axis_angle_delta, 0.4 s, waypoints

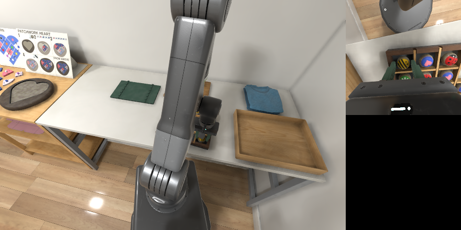R 284 -193 861, 0 0 -100, 41 91 0, 42. Base. Camera -93 -8 1512, 63 -6 -77, -10 -100 0

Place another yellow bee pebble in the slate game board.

position: 2.2 -0.6 2.7; gripper: 4.5
base: 0.0 0.0 0.0
